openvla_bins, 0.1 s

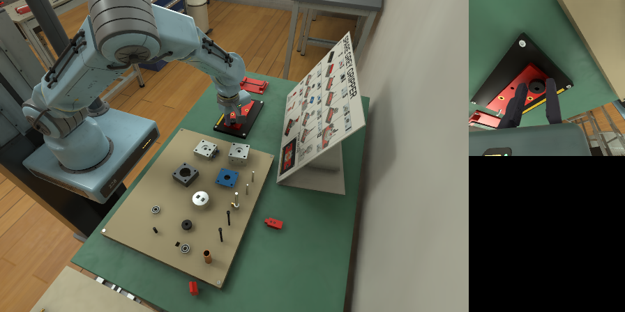R -17 -116 856, 1 64 77, -80 47 -37, 32. Base. Camera 602, -2 -64 -77

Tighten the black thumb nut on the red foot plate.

129 129 128 127 105 99 112 128 128 128
